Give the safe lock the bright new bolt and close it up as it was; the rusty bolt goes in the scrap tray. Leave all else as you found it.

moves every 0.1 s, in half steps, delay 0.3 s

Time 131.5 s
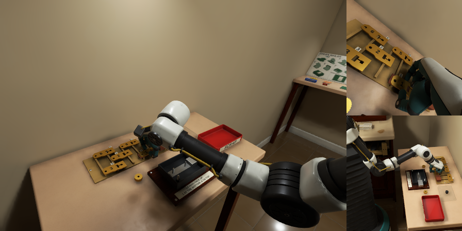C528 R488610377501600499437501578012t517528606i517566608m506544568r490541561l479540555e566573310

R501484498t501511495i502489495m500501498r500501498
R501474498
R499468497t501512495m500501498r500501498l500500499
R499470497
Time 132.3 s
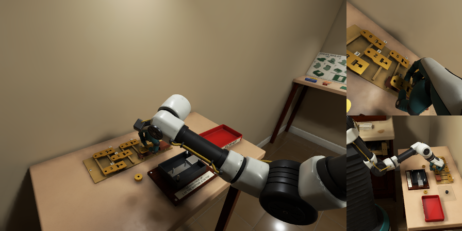C528 R488605377501600499437501578012t517528607i517565608m506545563r490543556l478541552e566573311

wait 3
R511490490
R523486481
R546486467
R563490454
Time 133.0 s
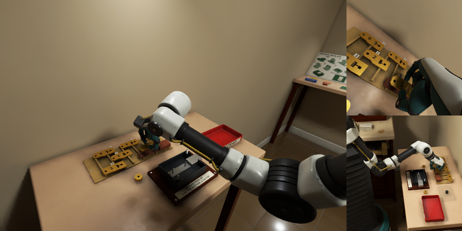C528 R488603377501600499437501578012t517528607i517565608m506545563r490543556l478541551e566573312

R583494441500502500500
R591496436
R587498439
R573500446
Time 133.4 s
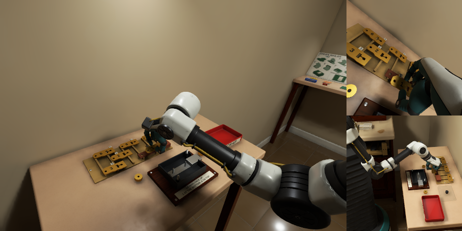C528 R497602371500600499437501578012t517528607i517565608m506545563r490543556l478541551e579576309

R546506463
R525512478
R508510491
R502504497
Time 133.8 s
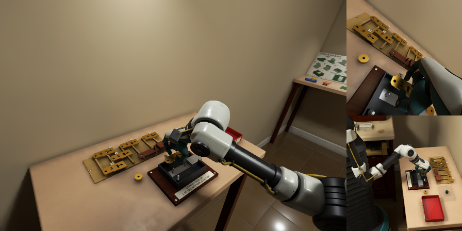C528 R513602360500600499438501578012t517528607i517565608m506545563r490543556l478541551e597577305

hold
hold
hold
hold
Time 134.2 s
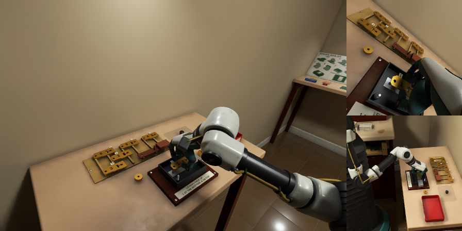C528 R515604359500600499438501578012t517528607i517565608m506545563r490543556l478541551e599577304

R498498499
R496500500
hold
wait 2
R499498497
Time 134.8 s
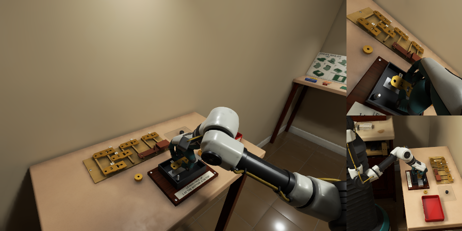C528 R515604359500600499438501578012t517528607i517565608m506545563r490543556l478541551e599577304

R500500496499500502500
R500502496
R499502497
R498504499
R498504499
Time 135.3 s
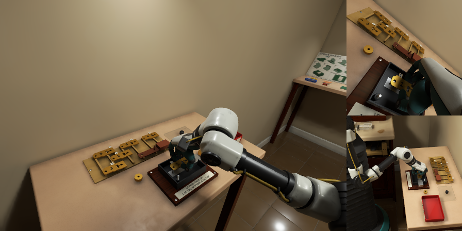C528 R515605358500600498438501578012t517528607i517565608m506545563r490543556l478541551e600577304

hold
hold
hold
Rt500506498i501494498
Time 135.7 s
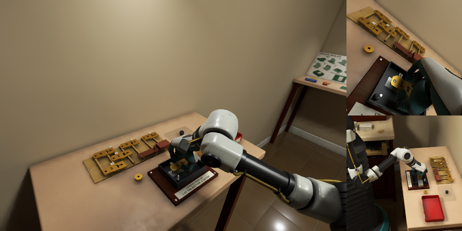C528 R515606359500600498438501578012t517528607i517565608m506545563r490543556l478541551e600577304

Rt501500500i500499500
Rt500498500i500502500
R498494499t499495501i499505500
R497482498t499492501i499509499m500499503r500499502l500500502
R491470499t499494500i499506500m500499506r500498504l500499504
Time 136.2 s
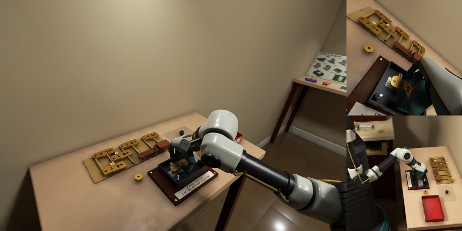C528 R515606359500600498438501578012t518528607i517565608m506545563r490543556l478541551e600577304

R465464507m500500506r500499503l500499503
R436466517m500500506r500499506l501498504
R404476523t500500499m500499505l501499503
R388488525501498498500m500499504r500499505l501499504
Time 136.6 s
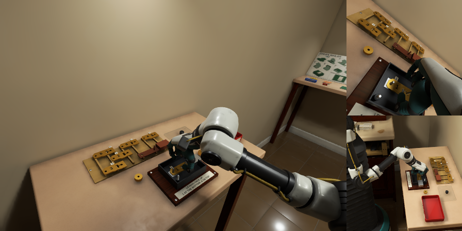C528 R514602359500600498438501578023t517520607i516573608m506544567r490541559l478541554e596577305

R382496528r500500502l500500502
R381500530r500500502l500500502
R383508529
R390516526503498499500
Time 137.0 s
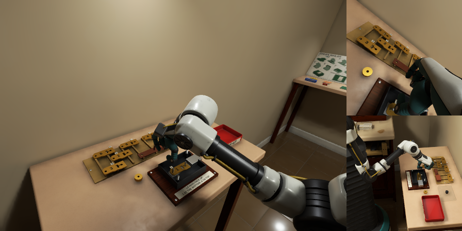C528 R496599363500600498437502578023t517520606i516573608m506543573r490540565l479539558e571577304

R406530522
R428540517
R461542509
R483532504
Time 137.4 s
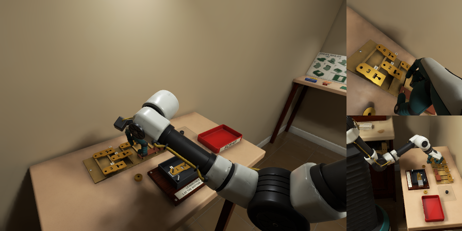C528 R473601369501600498436502577023t517520606i516573608m506543574r490540566l478539560e550569305

R498518499
R501506498
hold
hold
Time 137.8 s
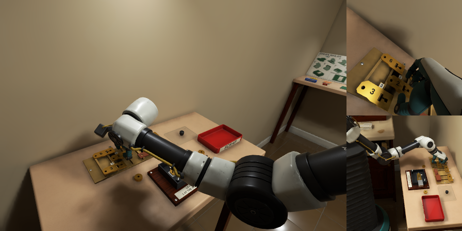C528 R466609371501600499436502577023t517520606i516573608m506543574r490540566l478539560e545566305

hold
hold
hold
R504494498
hold
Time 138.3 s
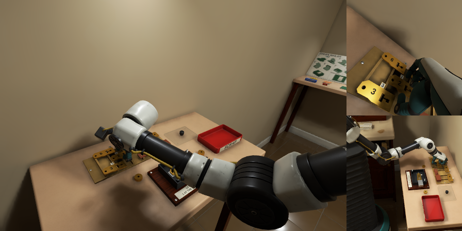C528 R466610371501600499436501577023t517520606i516573608m506543574r490540566l478539560e545566305

hold
hold
R501504498500498500500
R500510500
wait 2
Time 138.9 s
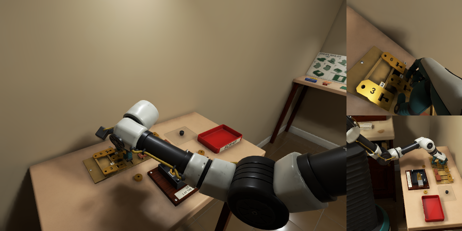C528 R466610371501600499436501577023t517520606i516573608m506543574r490540566l478539560e546566305

R501496498
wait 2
Rt501511500i501489499
Rt500503500i500497499
Rt500503500i500496500
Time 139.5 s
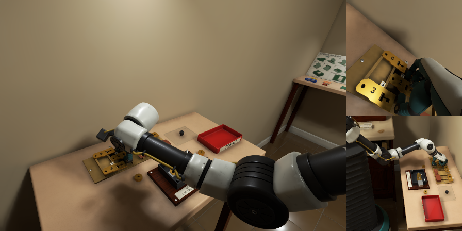C528 R466611371501600499436501576023t517520606i516573608m506543574r490540566l478539560e546566305

Rt499497500i500498500
Rt500502499i501493498m500500498r500500498l501500498
Rt501507498i502490496m500500497r500500497l501500497
Rt501510497i502490496m500500497
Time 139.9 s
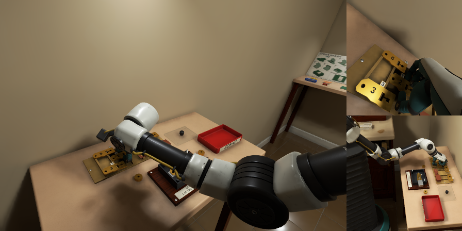C528 R466611372501600499436501576016t517525606i517568608m506543574r490540566l478539560e546566305

Rt501511496i502489495m500500497r500500497l501500497
Rt501511496i502488495m500500497r500500497
R499498497m500500497l500500498
Rm500500497r500500497l500500498
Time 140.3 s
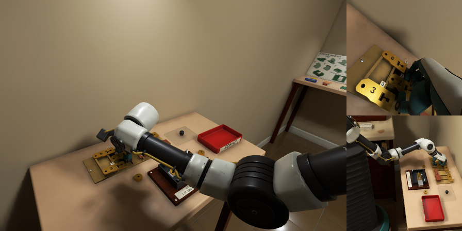C528 R466611371501600499436501576014t517525607i518566608m506543570r490540563l479539557e546566305

hold
Rm500500497r500501497l500501498
hold
R500492496
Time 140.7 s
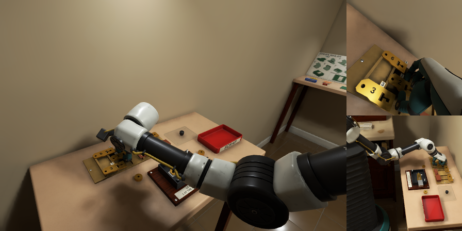C528 R466611372501600499436501576014t517525607i518566608m506543567r491540559l479539554e546566305

R500484496m500501498r499501498l500501499
R505468496
R512454496
R537450490t500511495m500501499r500501499l500501499
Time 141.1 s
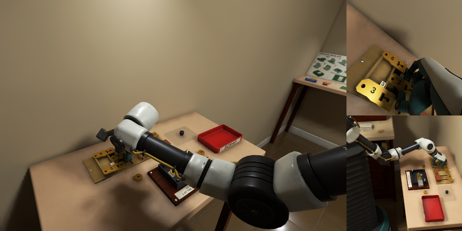C528 R466610371501600499436502576014t517525607i518566608m506544564r490541557l479540552e546566305

R565458482499500502500
R590472476498500503500
R604484472497500505500
R609492471495500504500
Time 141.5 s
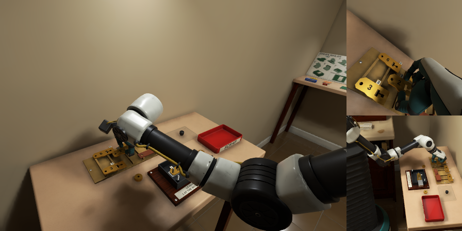C528 R472603370500600499436501577015t517525607i518566608m506545563r490542556l478542551e551570305

R612496470495502504500
R608496470496502502500
R607498472496502502500
R598500474496500502500
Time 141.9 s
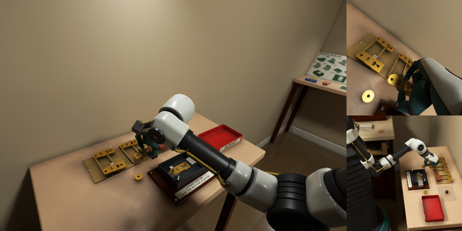C528 R493601365497600497436501577015t517525607i518566608m506545562r490542556l478542551e573577305

R585502477496500502500
R558506482
R535512489
R515514495
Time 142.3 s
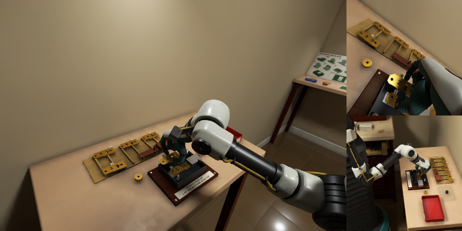C528 R512601360495600495436501577015t517525607i518566608m506545562r490542556l478542551e599576309

hold
hold
hold
hold
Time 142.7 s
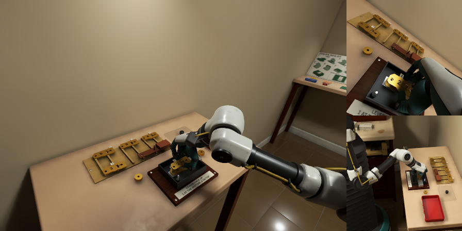C528 R517604359495600494437501577015t517525607i518566608m506545562r490542556l478542551e606574310

hold
R497498498
hold
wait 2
R499500502499500502500
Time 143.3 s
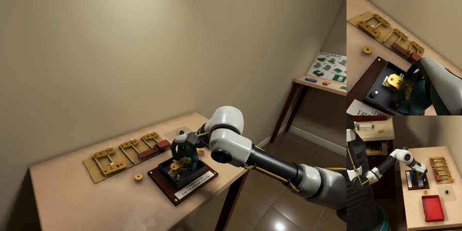C528 R516604359495600494437501577015t517525607i518566608m506545562r490542556l478542551e606574309

R501502503
hold
R499502497
R499504497
R498506499
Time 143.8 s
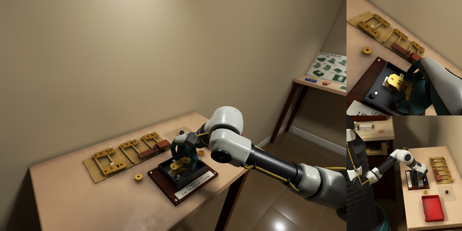C528 R516604360494600494437501577015t517525607i518566608m506545562r490542556l478542551e607573310

R498504499
hold
hold
Rt499508496i501491496
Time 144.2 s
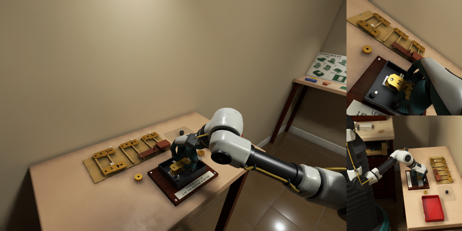C528 R517606360494600494437501577015t517525607i518566608m506545562r490542556l478542551e606574310

Rt500503499i500497499
Rt500499500i500501500
R498496499t500496500i500503500
R498484499t500494501i500506500
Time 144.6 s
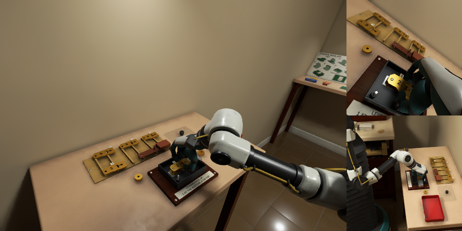C528 R516606360494600494436501577015t517525608i518566608m506545562r490542556l478542551e606574309

R494470499t499495500i499508500m500499505r500500503l500498504
R473460495t499498499i499505499m500498507r500499504l500499503
R444460491m500499508r500498507l501498506
R412468490503500499500t500501499m500500506r500499504l501500503
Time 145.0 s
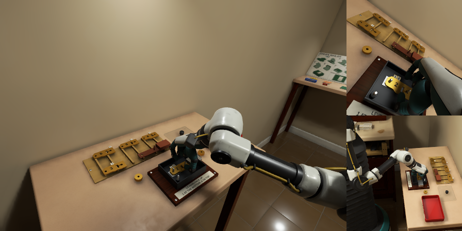C528 R516604360494600494437501577023t517520608i517571608m506545563r490542556l478541552e606573311

R392480488505500496500m500500505r500500504l500500503
R382490486504500493500r500500502l500500502
R380496485504498493500r500500502
R382500486505498496500r500500502
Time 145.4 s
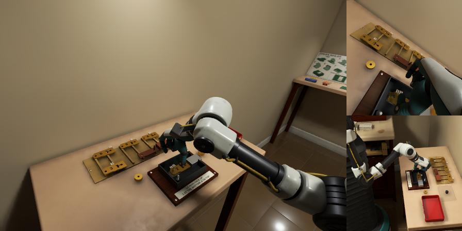C528 R502598358495600495437501577023t516520607i517574607m506544573r490541563l478540557e585579304

R386504486505500496500r500500502l501500501
R389512486505500496500r500499501
R395524484
R414538487504500498500l500499501
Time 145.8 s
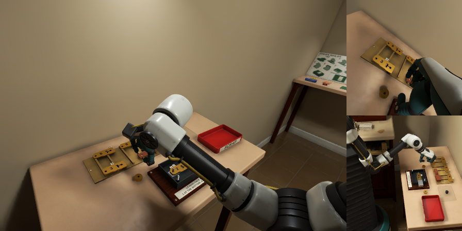C528 R479598356499600497436501577023t516520606i517574607m506543574r490541565l478540559e558576295

R440544491
R468542494502500501500
R488532497
R499518497
